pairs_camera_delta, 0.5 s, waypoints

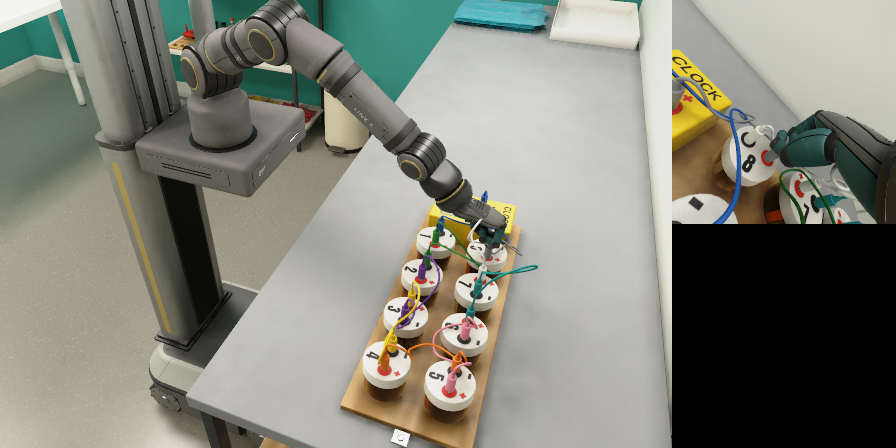R 269 45 946, 14 80 58, 91 12 -39, 0, tips 29 54 86, 17 35 54, 4 34 54. Base. Camera 730, -1 -78 -63

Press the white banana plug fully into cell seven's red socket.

position x=-24 y=+26 z=-51 rotation rx=+0.0 ry=+0.0 rz=+0.1 thumb thumb_x=+0 thumb_y=+1 thumb_z=+0 index index_x=+0 index_y=+0 index_z=-1 middle middle_x=+0 middle_y=+0 middle_z=+0 | base forward=+0 left=+0 turn_left=+0.0
